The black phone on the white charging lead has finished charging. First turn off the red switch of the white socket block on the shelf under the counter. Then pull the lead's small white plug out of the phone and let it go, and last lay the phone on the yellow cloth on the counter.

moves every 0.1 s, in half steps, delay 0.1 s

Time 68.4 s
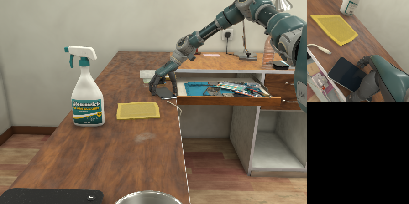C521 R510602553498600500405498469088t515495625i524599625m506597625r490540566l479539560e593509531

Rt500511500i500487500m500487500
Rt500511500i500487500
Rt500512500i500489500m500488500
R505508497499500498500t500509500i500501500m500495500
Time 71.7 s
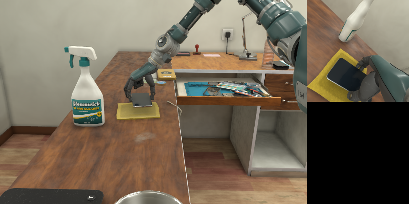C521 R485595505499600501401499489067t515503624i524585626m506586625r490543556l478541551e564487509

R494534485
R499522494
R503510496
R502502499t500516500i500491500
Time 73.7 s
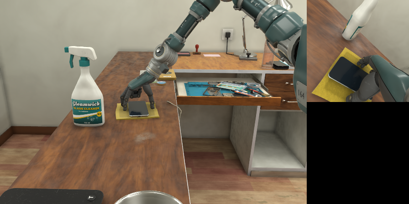C521 R483600503499600500401499489091t515495624i524600625m506602625r490540566l478539559e562491510

R504468498t500498500i500502500m500501500
R507452496500500504500m500498501
R516440492503500510500t500498500
R530434484508500519500t500497500i500502500m500500501
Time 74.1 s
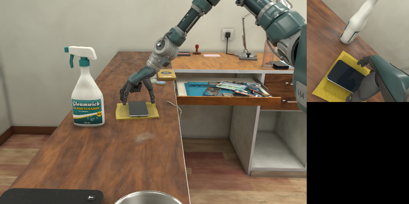C521 R485592502496600501401496489095t515492624i524602625m506602625r490540566l479539559e566485508

R545434478511500526500t500498500
R554436474514500531500t500497499i500503499m500503500e593482530
R554440474514500531500t500499500i500501500m500501500e592490528
R544450477511500526500t500498499i500502499m500503499e575496521
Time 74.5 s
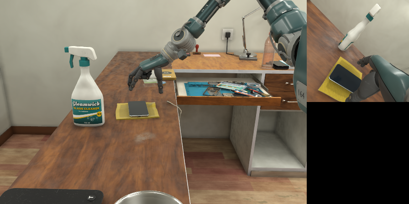C521 R492580499479597509403480489096t515490624i524604625m506604626r490540566l479539559e580481512

R532464483508500519500m500502500e556502516
R517480489506500511500e530502509
Re512504505
hold
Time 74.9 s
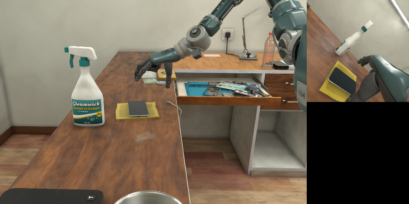C521 R498574497467594514406469488096t515488623i524606624m506607625r490540566l479539559e592480515

hold
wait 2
R502498499
R501498502
hold
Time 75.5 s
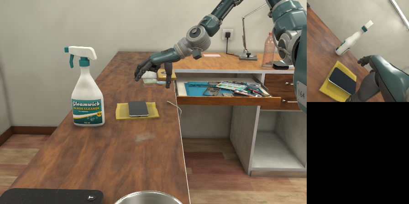C521 R498574497468594514406469488096t515488623i524606624m506607625r490540566l479539559e592480515

R502498499
hold
hold
hold
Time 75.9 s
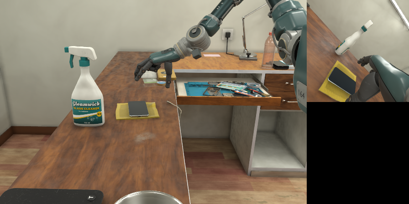C521 R498574497468594514406469488096t515488623i524606624m506607625r490540566l479539559e592480515

hold
hold
hold
hold
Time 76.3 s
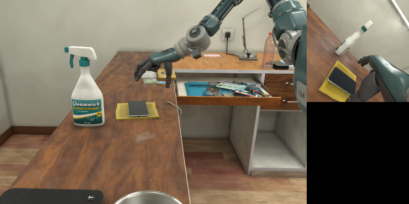C521 R498574497468594514406469488096t515488623i524606624m506607625r490540566l479539559e592480515

hold
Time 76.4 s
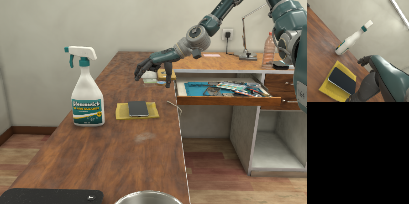C521 R498574497468594514406469488096t515488623i524606624m506607625r490540566l479539559e592480515

hold
hold
hold
hold
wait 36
done
